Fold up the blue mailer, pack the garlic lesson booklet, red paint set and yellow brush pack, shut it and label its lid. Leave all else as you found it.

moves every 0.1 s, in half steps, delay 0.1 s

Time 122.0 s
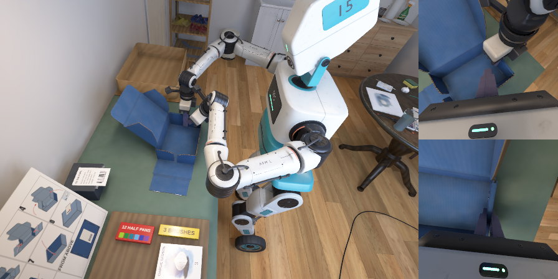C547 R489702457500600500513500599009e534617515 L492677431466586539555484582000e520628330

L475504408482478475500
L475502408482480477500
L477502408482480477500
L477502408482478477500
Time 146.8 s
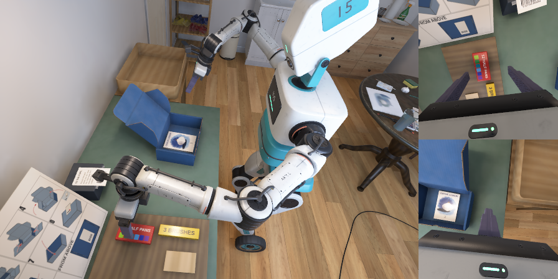C547 R489665477466594504510500599000e556599536 L455684321493600502511499599115e534623309

hold
L500500502498498502500
hold
hold
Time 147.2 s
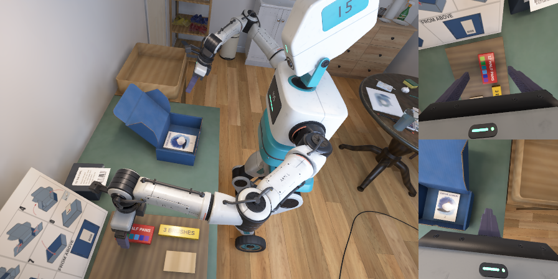C547 R489665477466594504510500599000e556599536 L454685319491600501510500600115e534623308

L500528500500502500473
L502554500
L502566500
L502562500e502520498
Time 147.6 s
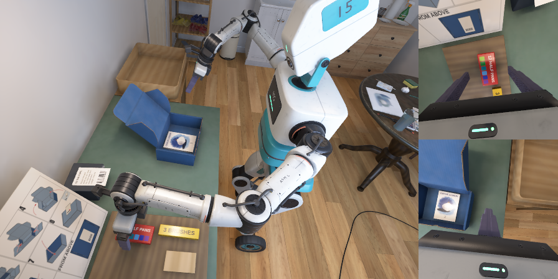C547 R489665477466594504510500599000e556599536 L454693319491600501511500599115e534627308

L500548500e502512500
L500530500
L500516500
hold
